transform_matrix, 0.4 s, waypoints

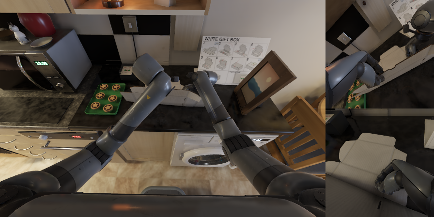R 637 -96 23, -39 57 -72, 88 0 -48, 0, tips 17 40 123, 24 51 125, 6 47 123, -13 41 61. L 551 36 192, 7 0 -100, -100 0 -7, 0, tips 16 -37 123, 24 -51 123, 6 -52 124, -13 -42 57. Base. Head 1 52. Camera 123 2 590, 61 1 -79, 1 -100 0
right matrix: 0.280 0.876 -0.394 0.637 0.820 -0.005 0.572 -0.096 0.499 -0.483 -0.720 0.023; gripper: 0.000; thumb: 0.017 0.040 0.123; index: 0.024 0.051 0.125; middle: 0.006 0.047 0.123; ring: -0.013 0.041 0.061
left matrix: 0.000 -0.997 0.071 0.551 -1.000 0.000 0.000 0.036 0.000 -0.071 -0.997 0.192; gripper: 0.000; thumb: 0.016 -0.037 0.123; index: 0.024 -0.051 0.123; middle: 0.006 -0.052 0.124; ring: -0.013 -0.042 0.057
base: 0.000 0.000 0.000
head: 0.014 0.914

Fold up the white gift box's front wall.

right matrix: 0.298 0.864 -0.406 0.631 0.812 -0.006 0.584 -0.108 0.502 -0.504 -0.703 0.048; gripper: 0.003; thumb: 0.017 0.033 0.123; index: 0.024 0.058 0.125; middle: 0.006 0.058 0.124; ring: -0.013 0.041 0.063
left matrix: 0.000 -0.999 0.032 0.529 -1.000 0.000 0.000 0.035 0.000 -0.032 -0.999 0.180; thumb: 0.021 -0.065 0.109; index: 0.023 -0.038 0.118; middle: 0.006 -0.039 0.117; ring: -0.013 -0.043 0.057
